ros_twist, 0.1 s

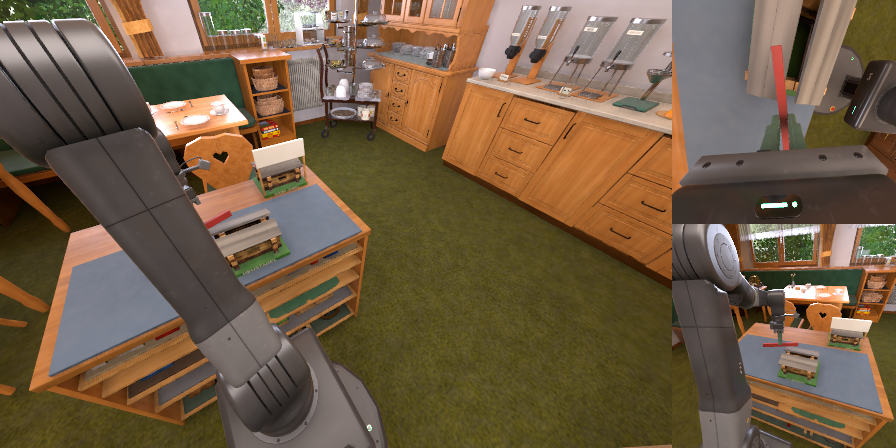R 507 35 942, -16 -4 -99, -94 -29 16, 11. Base. Camera -99 -43 1402, 61 -38 -70, -53 -85 0

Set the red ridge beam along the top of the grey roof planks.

twist: {linear: {x: -0.007, y: -0.214, z: 0.038}, angular: {x: 0.00, y: 0.11, z: -0.67}}
gripper: {position: 0.007}
cmd_vel: {linear: {x: 0.000, y: 0.000}, angular: {z: 0.00}}
